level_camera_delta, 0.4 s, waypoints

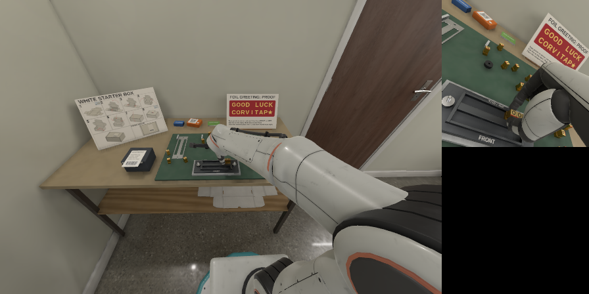R 10 528 536, 2 100 10, 15 -10 98, 3, tips 17 50 176, 24 83 178, 9 64 89, -15 61 79, -31 59 72. Base. Head -3 40. Camera 590, 0 64 77, 100 0 0

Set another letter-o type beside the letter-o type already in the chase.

R500500500500500500508t500494500i499504500m500500500r500501500l501500500 B500500500
